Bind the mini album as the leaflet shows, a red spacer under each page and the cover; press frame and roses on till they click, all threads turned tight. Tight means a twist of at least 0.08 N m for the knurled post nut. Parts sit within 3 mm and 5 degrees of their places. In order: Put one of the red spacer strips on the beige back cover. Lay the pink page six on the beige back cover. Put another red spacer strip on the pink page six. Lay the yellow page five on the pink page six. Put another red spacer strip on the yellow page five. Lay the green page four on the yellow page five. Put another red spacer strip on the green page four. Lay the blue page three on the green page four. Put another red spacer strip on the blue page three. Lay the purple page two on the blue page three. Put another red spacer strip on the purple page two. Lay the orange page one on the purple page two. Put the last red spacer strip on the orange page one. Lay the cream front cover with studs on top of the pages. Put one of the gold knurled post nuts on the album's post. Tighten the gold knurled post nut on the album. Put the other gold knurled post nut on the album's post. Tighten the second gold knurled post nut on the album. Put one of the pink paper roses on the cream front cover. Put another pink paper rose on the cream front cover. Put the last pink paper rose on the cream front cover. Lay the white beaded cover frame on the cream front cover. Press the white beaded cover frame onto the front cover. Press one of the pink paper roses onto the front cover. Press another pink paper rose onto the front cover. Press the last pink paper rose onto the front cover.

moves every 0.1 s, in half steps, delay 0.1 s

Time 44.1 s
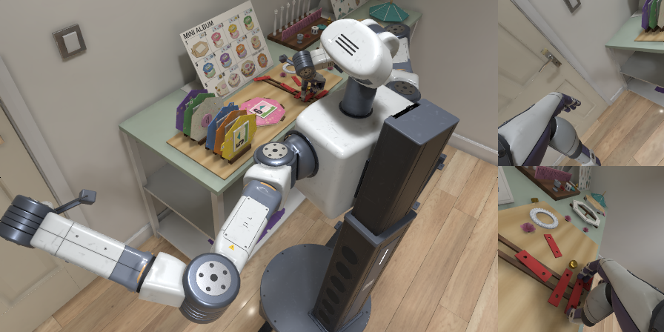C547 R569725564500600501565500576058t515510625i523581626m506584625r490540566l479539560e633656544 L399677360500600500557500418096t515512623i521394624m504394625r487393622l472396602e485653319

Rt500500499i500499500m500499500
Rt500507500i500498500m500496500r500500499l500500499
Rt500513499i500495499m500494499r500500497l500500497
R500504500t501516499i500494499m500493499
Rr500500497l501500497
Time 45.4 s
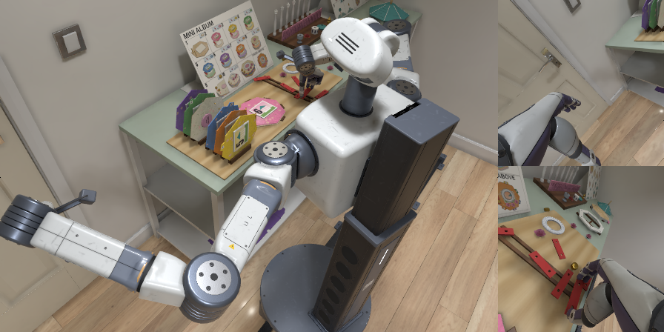C547 R564717561500600500554500584058t515509624i524580625m506583625r490541558l479540552e632651544 L399677360500600500557500418096t515512623i521394624m504394625r487393622l472396602e486652319

R445478466500458500500r499501499l500501499e478482503
R445478466500458500500e474482502
R445480466500458500500e476480502
R443484466498456500500r500502499l500501499
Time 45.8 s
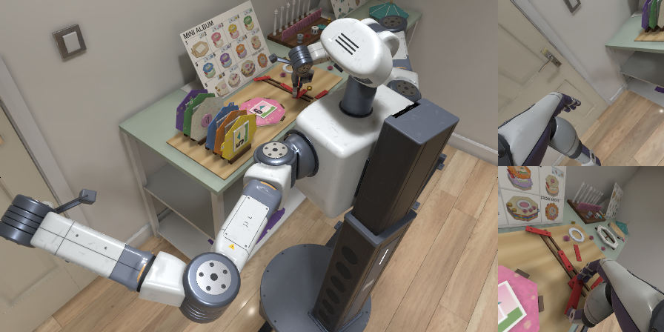C547 R552712553500600500524499597058t515509624i524580625m506583625r490542557l478541551e625647545 L399677360500600500557500418096t515512623i521394624m504394625r487393622l472396602e486652319

R443490466498456500500
R441494467500458500500
R440496465500458500500
R440498465500458500500
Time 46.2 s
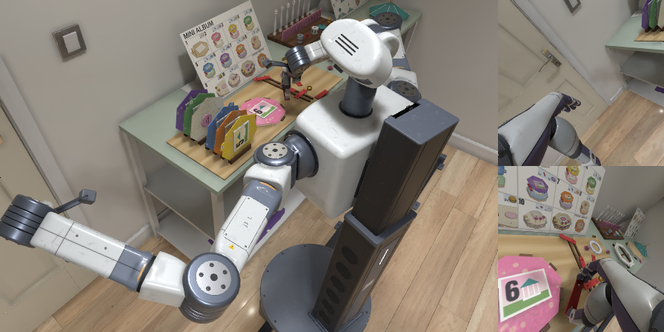C547 R542710548500600500499500600058t515509624i524580625m506583625r490543556l478542551e621646545 L399677360500600500557500418096t515512623i521394624m504394625r487393622l472396602e485653319

R440496465500456502500e471492501
R442498464500456502500
R442496464500458500500
R442498464498458500500
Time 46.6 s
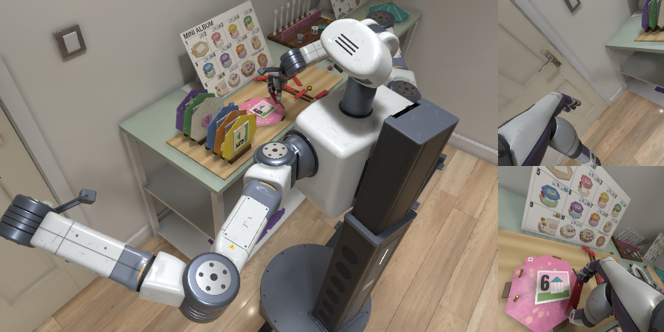C547 R530709541500600501470500595058t515509624i524580625m506583625r490543556l478542551e615645545 L399677360500600500557500418096t515512623i521394624m504394625r487393622l472396602e485652319

R441498467498458500500
R441498467500458502500
R443496466500458502500e464494496
R442496464500458502500
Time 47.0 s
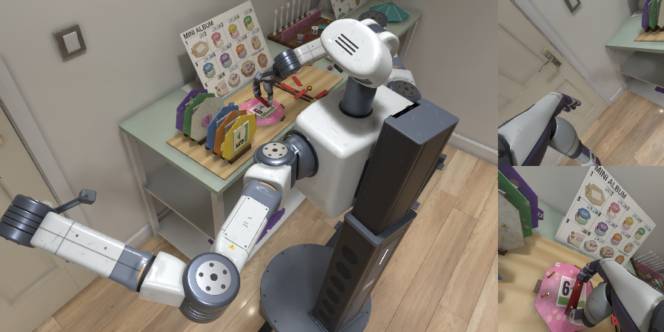C547 R519709534501600500444500583058t515509624i524580625m506583625r490543556l478542551e609646545 L399677360500600500557500418096t515512623i521394624m504394625r487393622l472396602e485652319

R450498471500464500500
R462498478500474500500
R478498487498484500500
hold
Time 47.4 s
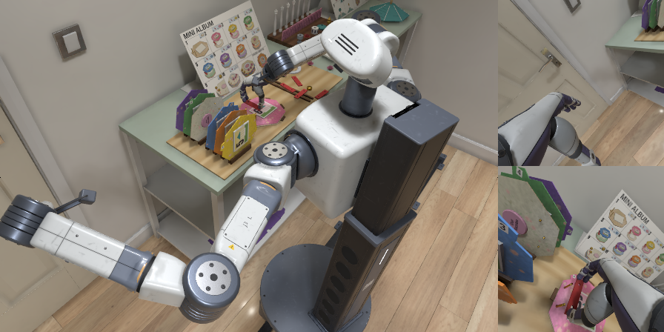C547 R509708528501600500426500567058t515509624i524580625m506583625r490543556l478542551e603645545 L399677360500600500557500418096t515512623i521394624m504394625r487393622l472396602e486652319

hold
hold
hold
R499508502
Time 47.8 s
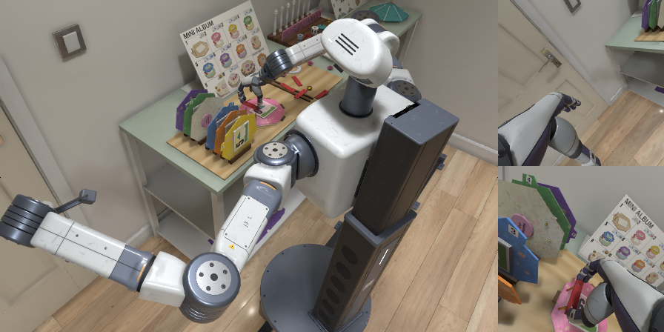C547 R508708527500600500424500565058t515509624i524580625m506583625r490543556l478542551e603645545 L399677360500600500557500418096t515512623i521394624m504394625r487393622l472396602e486652319

R499516502500502500500
R499526502500504500500
R499532502500506502500
R499538502499504502500
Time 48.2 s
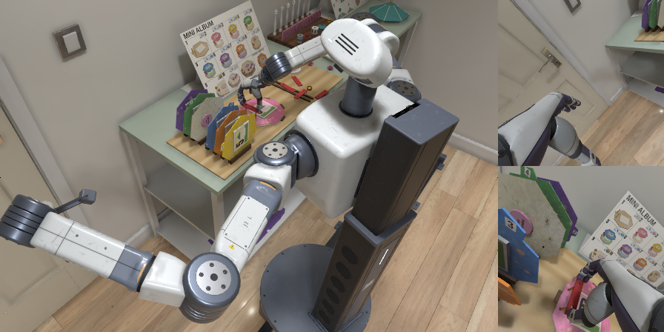C547 R508712527500600500425500566058t515509624i524580625m506583625r490543556l478542551e602648545 L399677360500600500557500418096t515512623i521394624m504394625r487393622l472396602e486652319

R498542500497502503500
R500544502495500503500e505524503
R500546502495500503500e505524503
R500538502497500505500t501510499i499497500m500496499r500499502l500499501e507522503
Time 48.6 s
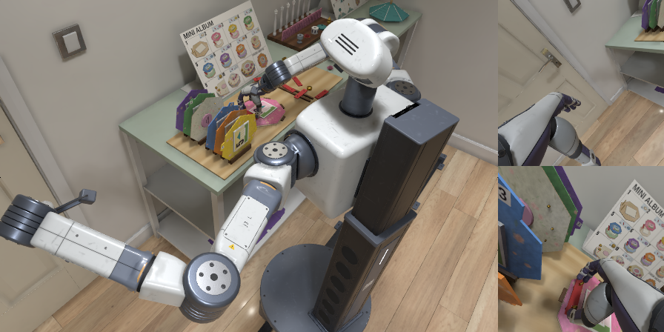C547 R508721528498600497426501567058t514509624i524580625m506583625r490543556l478542551e602653546 L399677360500600500557500418096t515512623i521394624m504394625r487393622l472396602e486652319

R500526500497500503500t501502500i500504500m500502500r500499504l501498506
R502514500t501496500i500508500m500505500r500497507
R500504500t500494500i500508500m500505500r500498507l501498507
Rr500499505
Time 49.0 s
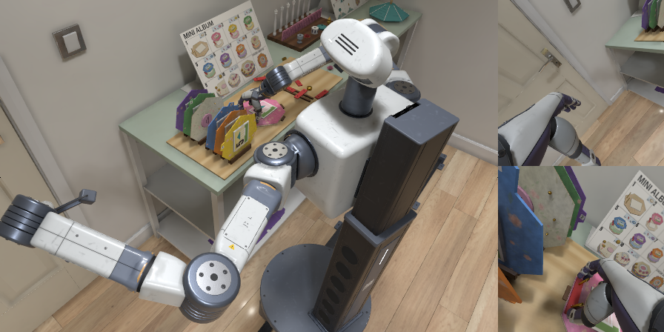C547 R508724528497600495426501567063t515508624i524586625m506587625r490541562l479540556e603655546 L399677360500600500557500418096t515512623i521394624m504394625r487393622l472396602e486652319

Rr500500502l500500502
Rr500500502l500500501
hold
Rr500500501
R500494500
R500484500
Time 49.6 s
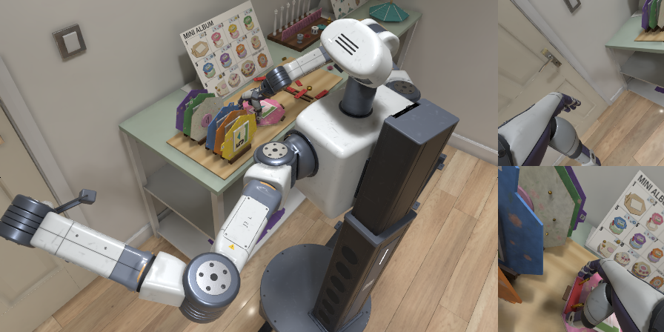C547 R508724528497600495426501567070t515504624i524589625m506589625r490540566l478539560e603655546 L399677360500600500557500418096t515512623i521394624m504394625r487393622l472396602e486652319

R500462500
R500436498
R497412497502500501500t500512500i500488500m500488500e507450496
R496400491e500440492
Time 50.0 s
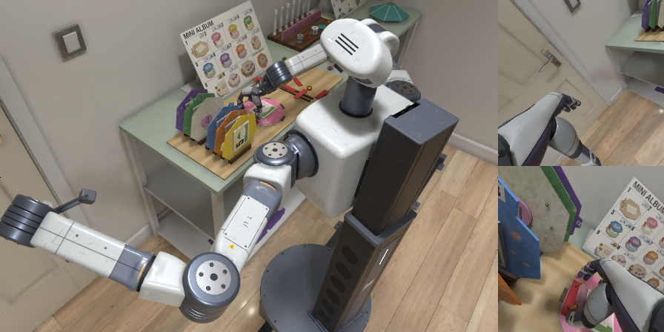C547 R508716527496600495426500567069t515505624i524589625m506589625r490540566l478539560e604650545 L399677360500600500557500418096t515512623i521394624m504394625r487393622l472396602e485652319

R494394485504500501500t500512500i500489500m500488500e498440490
R495394479504498501500t500510500i500488500m500488500e497440488
R498404466504498501500t500509500i500488500m500488500e495442487
R504416448504498501500t500509500i500487500m500488500
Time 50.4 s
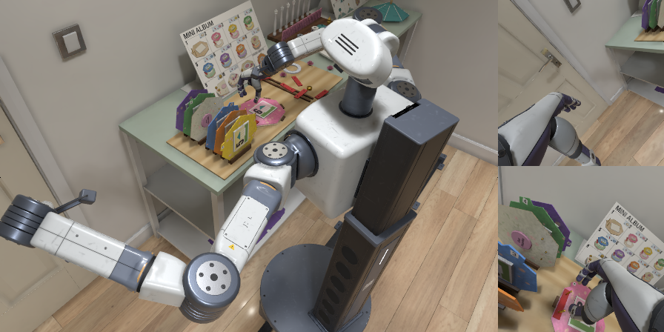C547 R507698525495600498425498567040t515518624i524574626m506574625r490540566l478539560e604641544 L399677360500600500557500418096t515512623i521394624m504394625r487393622l472396602e486652319

R510432428504498501500t500510500i500494500m500495500
R514442412504498501500t500504500i500499500m500499500
R517450404504498501500t501504499i499496499m500496499r500500499l500500499
R514454402505500503500t500504500i500498500m500497500r500500499l501500500e459450473
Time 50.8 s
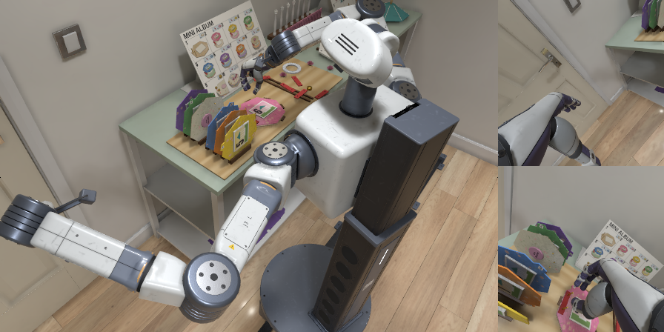C547 R508683513494600501425495566019t515529625i524563626m506564625r490540566l478539560e601631541 L399677360500600500557500418096t515512623i521394624m504394625r487393622l472396602e486652319

R501464405504500501500t500504499i500497499m500498499l501500500e445448466
R481474408504498501500t500502500i501500500m500500501r500500501e426454458
R459488413504498501500t500503499i500498499m500498499r500500501e411466453
R446498420504498501500t500498500i500501500m500501500e406476450
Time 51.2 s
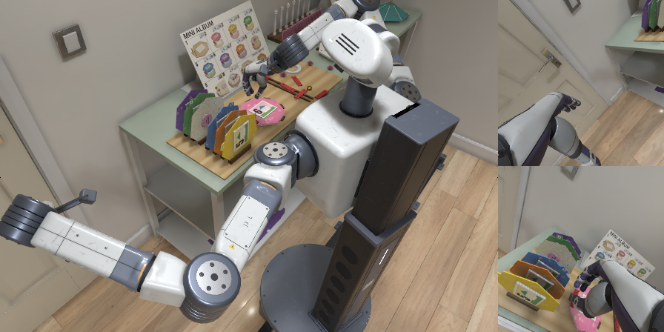C547 R508675492493600505424491565013t515533624i524560625m506561625r490540566l479539560e586620532 L399677360500600500558500418096t515512623i521394624m504394625r487393622l472396602e485652319

R448504434t500499501m500501500
R460502454502500501500t500499501i500501501m500501501
R478502474
hold
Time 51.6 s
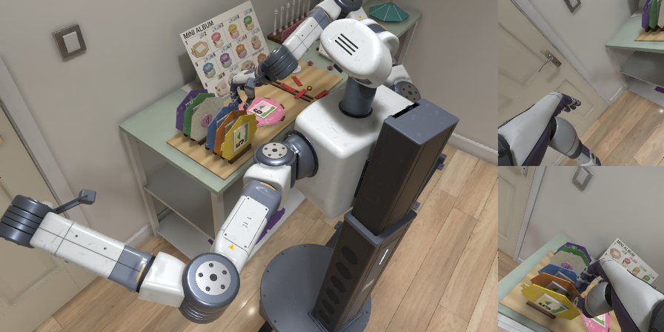C547 R499676481493599507424490564014t515532624i524561625m506561625r490540566l479539560e574618526 L399677360500600500557500418096t515512623i521394624m504394625r487393622l472396602e485652319

hold
hold
R500500500
R500502500
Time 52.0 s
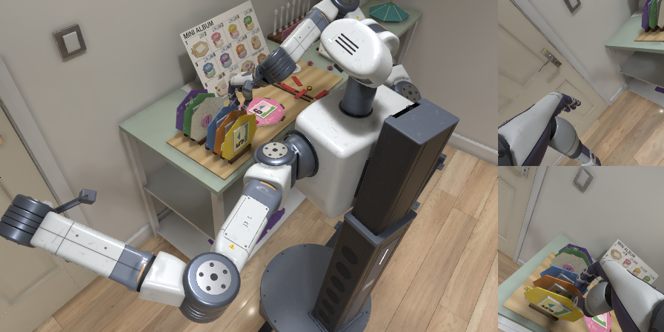C547 R498676479492599507424489564013t515533624i524561626m506561626r490540566l479539560e573618525 L399677360500600500557500418096t515512623i521394624m504394625r487393622l472396602e486652319

R500508498
R501518498
R501534498
R503544497
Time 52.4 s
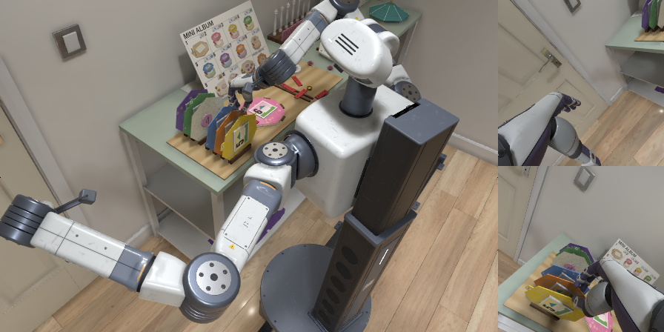C547 R498679479492599507424489564013t515533624i524561626m506561626r490540566l479539560e572619525 L399677360500600500557500418096t515512623i521394624m504394625r487393622l472396602e486652319

R502548500
R502544500t500506500i500494500m500494500
R500532500
R500518498t500506500i500494500m500494500
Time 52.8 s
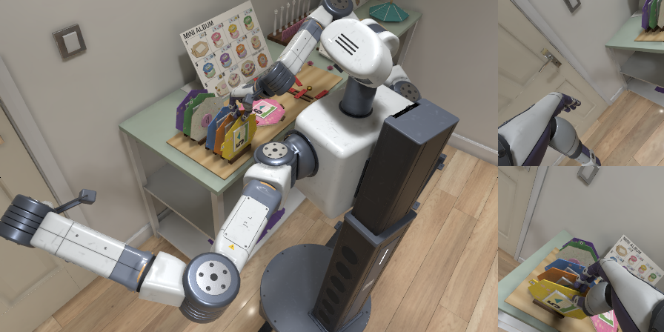C547 R499687479492599507424489564007t515535625i524558626m506558626r490540566l479539560e570623526 L399677360500600500557500418096t515512623i521394624m504394625r487393622l472396602e486652319

R500508500t500505500i500494500m500494500
Rt500505500
Rt502520491i497490495m499491494r500500499l500501499
Rt506539476i494481489m498482487r500500497l500500498
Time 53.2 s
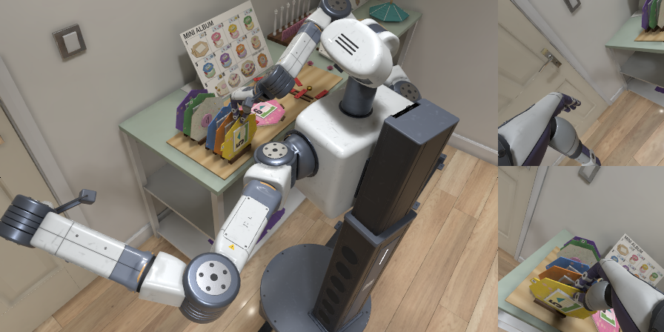C547 R499688479492599507424489564000t515539625i524553626m507553626r490540566l479539560e569624526 L399677360500600500557500418096t515512623i521394624m504394625r487393622l472396602e486652319

Rt509550460i493474483m497475481l501500497
Rt509548463r500500497l501500497
Ri492473484m497474482r500500497
Rr500500497l500500498
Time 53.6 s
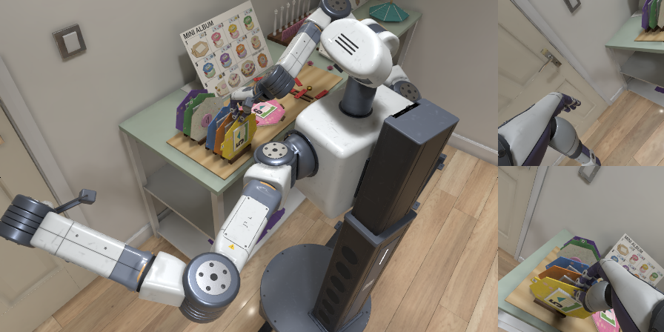C547 R499688479492599507424489564000t515543623i523553625m506553625r490540562l479539556e569624526 L399677360500600500557500418096t515512623i521394624m504394625r487393622l472396602e486652319

Rr500500497l500500498
hold
Rr500501497l500501498
R502500500
hold
Rt509547464r499501498l500501498
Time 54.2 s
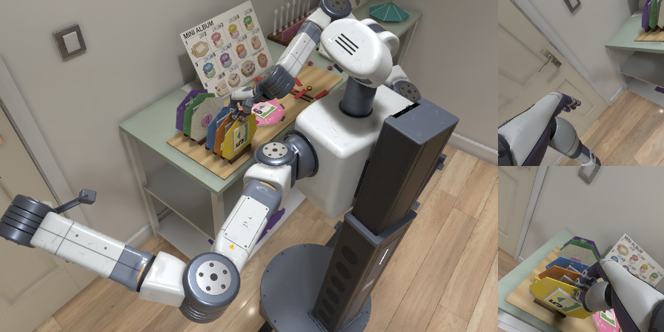C547 R499688479492599507424489564000t515543623i524553625m506553625r490541558l479540553e569624526 L399677360500600500557500418096t515512623i521394624m504394625r487393622l472396602e486652319

hold
hold
R502492500r500502499l500501500e503490497
R502482501e510486498
R508466508e521482503
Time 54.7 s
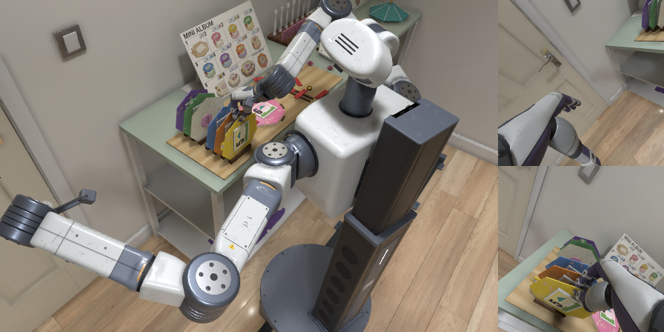C547 R499688479492599507424489564000t515543623i524553625m506553625r490542556l478542551e569624526 L399677360500600500557500418096t515512623i521394624m504394625r487393622l472396602e486652319

R516454517e537480510
R531440534e560476521
R543436552e583480530
R558440571e604490539
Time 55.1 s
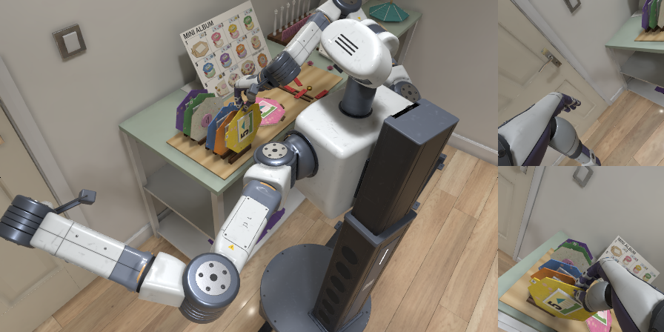C547 R503678483492599507424489564000t515543623i524553625m506553625r490543556l478542551e576620528 L399677360500600500557500418096t515512623i521394624m504394625r487393622l472396602e485653319

R568454581e619502542
R576468589e629516542
R576482589e629528534
R572488588496504499500e623536527
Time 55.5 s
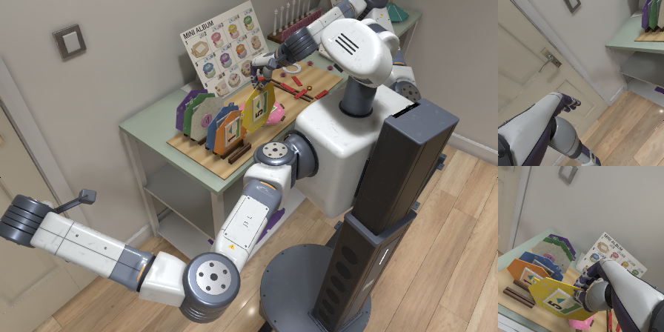C547 R516670499492599507424489564000t515543623i524553625m506553625r490543556l478542551e598619535 L399677360500600500557500418096t515512623i521394624m504394625r487393622l472396602e486652319

R562494580489508498500e609536518
R545498568483512498500
R528502559477518497500
R516506550472522496500
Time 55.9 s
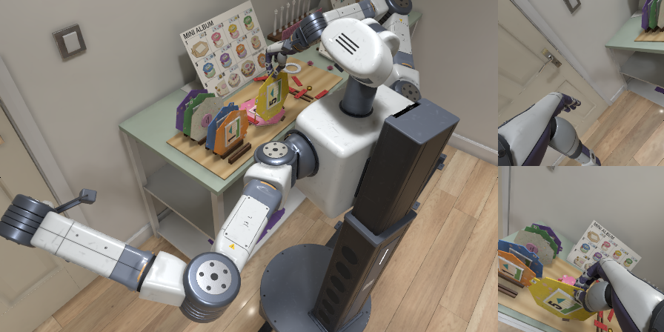C547 R527669514493600499428495569000t515543623i524553625m506553625r490543556l478542551e620626540 L399677360500600500557500418096t515512623i521394624m504394625r487393622l472396602e486652319

R510508543469526497500
R507510537469526497500
R505510538467528498500
R502512534467526498500
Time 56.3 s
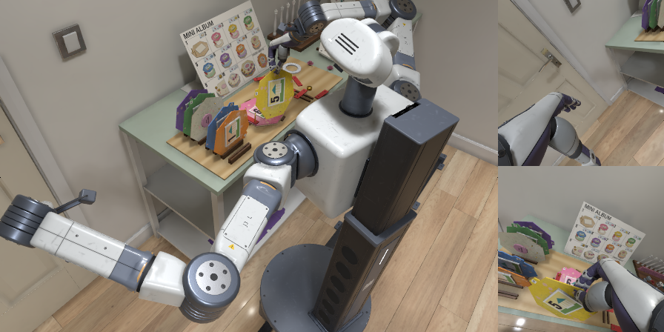C547 R529671522493597477442515580000t515543623i524553625m506553625r490543556l478542551e626632541 L399677360500600500557500418096t515512623i521394624m504394625r487393622l472396602e486652319

R502514534467526498500
R504518534467526498500
R506520534467526498500
R506524534467526498500
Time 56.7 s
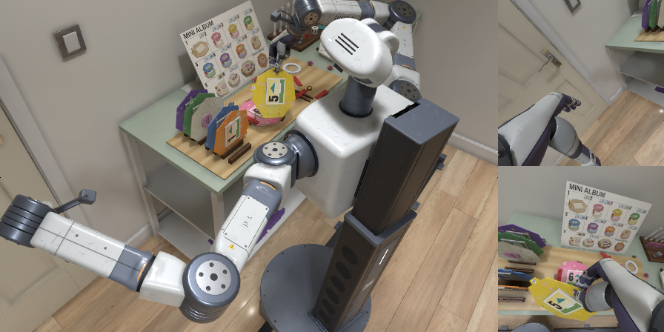C547 R530673527489591459456532584000t515543623i524553625m506553625r490543556l478542551e627636542 L399677360500600500557500418096t515512623i521394624m504394625r487393622l472396602e486652319

R507526537467526498500
R507530537467526498500
R506532536467526498500
R506536536467526498500e511522502
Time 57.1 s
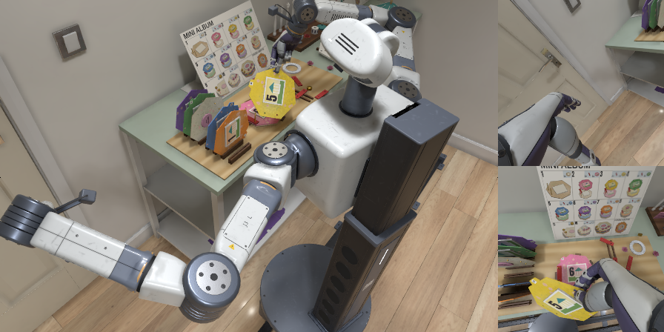C547 R531679535481578440473554579000t515543623i524553625m506553625r490543556l478542551e630643543 L399677360500600500557500418096t515512623i521394624m504394625r487393622l472396602e486652319

R506536534467526498500
R506538534467526498500
R505540532466526496500
R505544532466526496500t509546465i492472483m497474481
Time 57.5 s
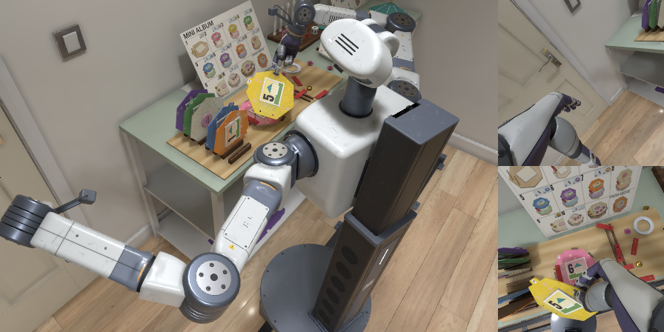C547 R531685540472565430485570570000t515543623i524553625m506553625r490543556l478542551e631646543 L399677360500600500557500418096t515512623i521394624m504394625r487393622l472396602e486652319

R505544532467526498500
R507544531467526498500
R508546533467526498500
R508548533467526498500
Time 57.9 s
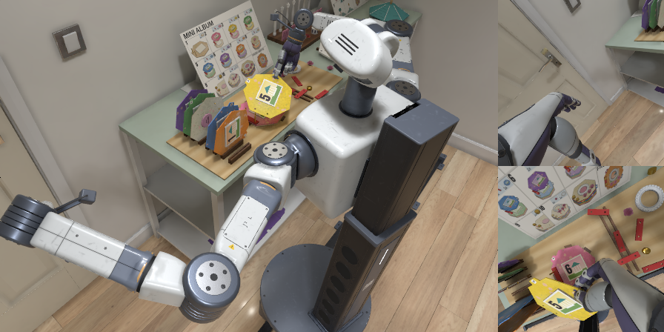C547 R532693546460549422498584554000t515543623i524552625m506553625r490543556l478542551e632652544 L399677360500600500557500418096t515512623i521394624m504394625r487393622l472396602e485652319

R508546533467526498500
R507546531467528498500
R507546531469526497500
R506544527470524497500e496524501
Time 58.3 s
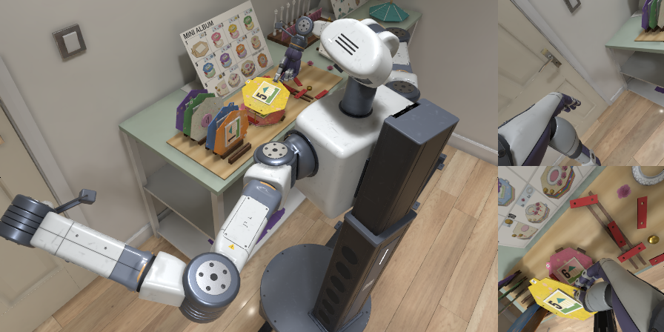C547 R533701552446532422508594533000t515543623i524552625m506553625r490543556l478542551e632659544 L399677360500600500557500418096t515512623i521394624m504394625r487393622l472396602e485652319

R505536523475520498500e494520501
R504524516481514498500e496512501
R505516511488510501500
hold
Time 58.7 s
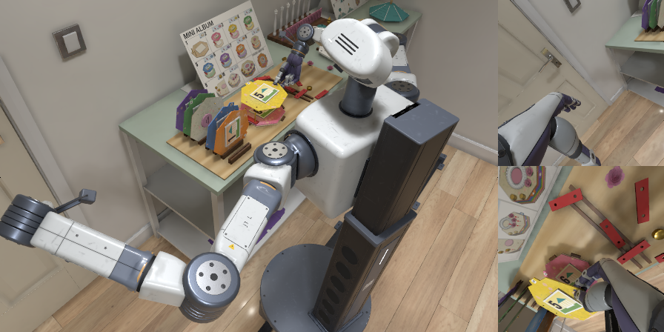C547 R534707556438520425512598516000t515543623i524552625m506553625r490543556l478542551e631663544 L399677360500600500557500418096t515512623i521394624m504394625r487393622l472396602e485652319

R500502502498502500500
hold
hold
hold
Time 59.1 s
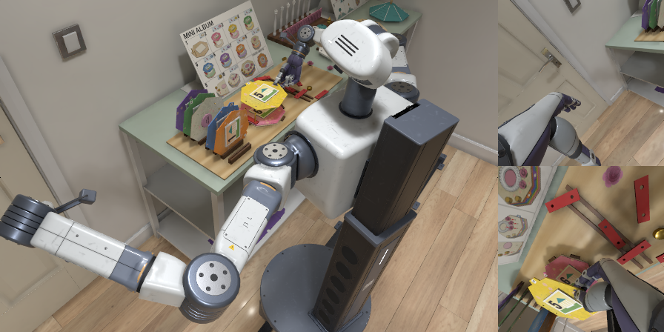C547 R534708557436519425512598515000t515543623i524552625m506553625r490543556l478542551e631664544 L399677360500600500557500418096t515512623i521394624m504394625r487393622l472396602e485653319

R500508500501500498500
R498516500
R498522500503498495500
R498522500
R498520500
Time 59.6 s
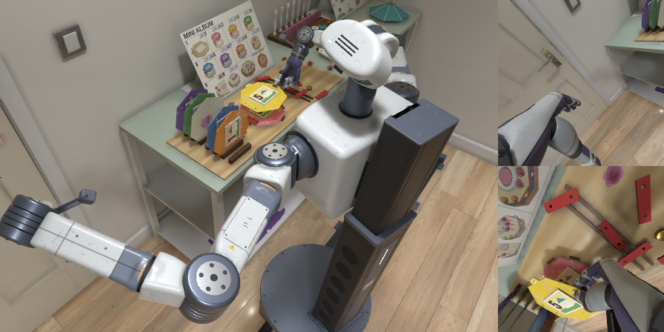C547 R533710557437521425514598516000t515543623i524552625m506553625r490543556l478542551e631664544 L399677360500600500557500418096t515512623i521394624m504394625r487393622l472396602e485653319

R500518500
R500516500
R500514500
R500512500
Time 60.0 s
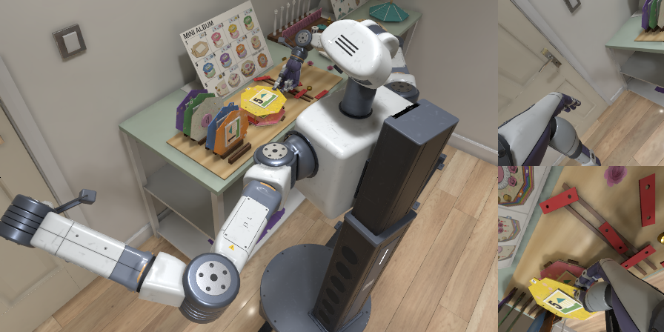C547 R533714557438522425515598516000t515543623i524552625m506553625r490543556l478542551e630666544 L399677360500600500557500418096t515512623i521394624m504394625r487393622l472396602e485653319

R500510498502500500500
R500508500
R500506500
R500504502503500497500
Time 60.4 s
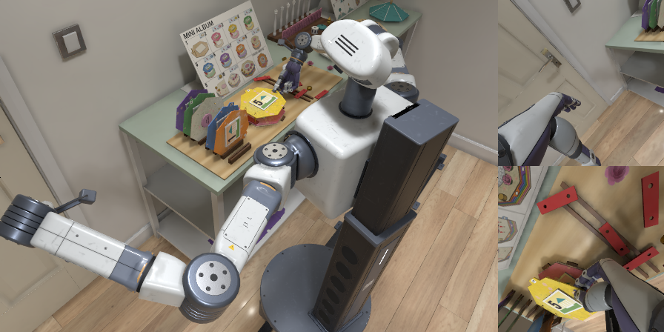C547 R533716557438523425515597517000t515543623i524552625m506553625r490543556l478542551e630666544 L399677360500600500557500418096t515512623i521394624m504394625r487393622l472396602e485653319

R500500498506500492500
R497496497514500489500
R495496495517500486500
R495496495517500486500
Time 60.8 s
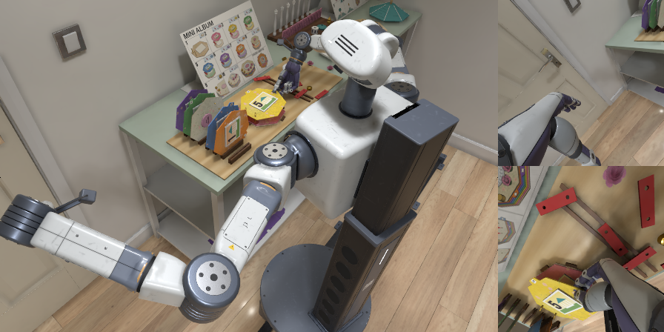C547 R533717557439528426519596521000t515543623i524552625m506553625r490543556l478542551e629665544 L399677360500600500557500418096t515512623i521394624m504394625r487393622l472396602e485653319

R497496497512500489500
R500498498
R500500500501500498500
R500500500
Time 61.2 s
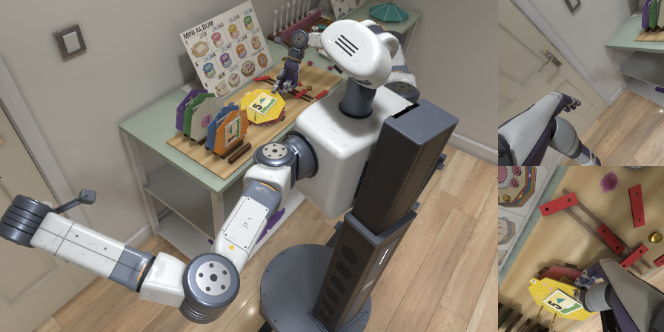C547 R533716556441539429526592529000t515543623i524552625m506553625r490543556l478542551e628662545 L399677360500600500557500418096t515512623i521394624m504394625r487393622l472396602e485653319

hold
hold
Rt504527487i496485493m499485492
Rt500499500i500499500m500499500
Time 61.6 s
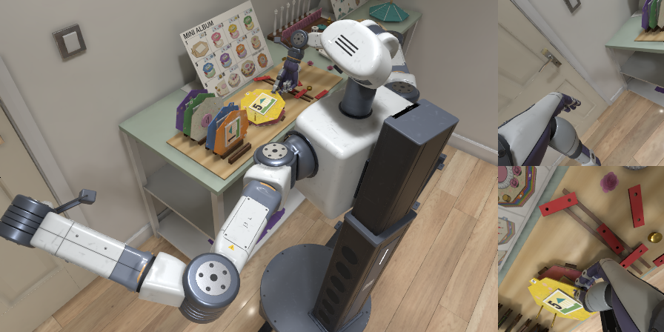C547 R532716556441539429526592530000t515543623i524552625m506553625r490543556l478542551e628662545 L399677360500600500557500418096t515512623i521394624m504394625r487393622l472396602e485653319

Rt500498500i500502500m501502500
Rt500497499i500504500m502504500
Rt500491499i500509499m501510499r500499502l500499501
Rt500490500i498510499m500509499r500497503l501498505
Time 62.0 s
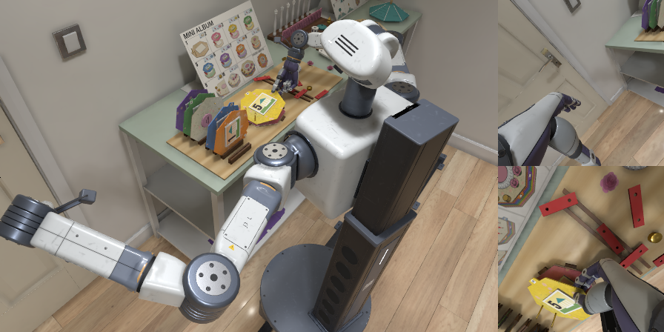C547 R533716556441539429526592529003t515539623i525556625m506556625r490543556l478542551e628662545 L399677360500600500557500418096t515512623i521394624m504394625r487393622l472396602e485653319

Rt500494501i498506500m500505500r500499505l500499503
Rm500500501r500499503l501498503
Ri500499501r500500502l501498503
Rm500499500r500500502
R500500498502500500500r500500502
